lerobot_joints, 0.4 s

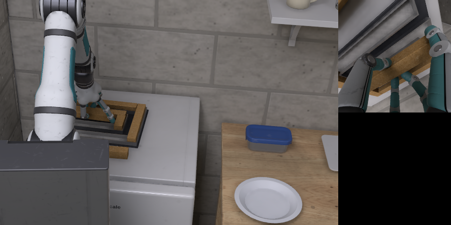R joints 5 33 110 1 16 6, 647 -45 933, 34 -3 -94, 92 -19 34, 28, tips 0 -23 146, 89 -29 145, 12 18 145, -12 18 145, -91 -29 145. Torso joints 731. Base. Camera -1000 -148 2016, 83 -9 -55, -8 -100 5
{"j1.pos": 4.6, "j2.pos": 33.4, "j3.pos": 109.8, "j4.pos": 0.6, "j5.pos": 16.5, "j6.pos": 6.2, "grip.pos": 18, "thumb_x.pos": 0.0, "thumb_y.pos": -23.4, "thumb_z.pos": 146.0, "index_x.pos": 88.8, "index_y.pos": -28.6, "index_z.pos": 144.7, "middle_x.pos": 12.2, "middle_y.pos": 17.7, "middle_z.pos": 145.0, "ring_x.pos": -11.9, "ring_y.pos": 17.5, "ring_z.pos": 145.0, "little_x.pos": -90.7, "little_y.pos": -29.2, "little_z.pos": 144.7, "t1.pos": 730.8, "forward.pos": 0.0, "left.pos": 0.0, "turn_left.pos": 0.0}

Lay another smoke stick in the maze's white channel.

{"j1.pos": 4.5, "j2.pos": 34.2, "j3.pos": 109.0, "j4.pos": 0.7, "j5.pos": 16.6, "j6.pos": 6.1, "grip.pos": 8, "thumb_x.pos": 0.0, "thumb_y.pos": -7.2, "thumb_z.pos": 137.7, "index_x.pos": 88.9, "index_y.pos": -28.5, "index_z.pos": 144.6, "middle_x.pos": 10.8, "middle_y.pos": 7.0, "middle_z.pos": 140.8, "ring_x.pos": -11.0, "ring_y.pos": 6.6, "ring_z.pos": 141.0, "little_x.pos": -90.1, "little_y.pos": -28.9, "little_z.pos": 145.1, "t1.pos": 730.8, "forward.pos": -0.1, "left.pos": 0.0, "turn_left.pos": 0.0}
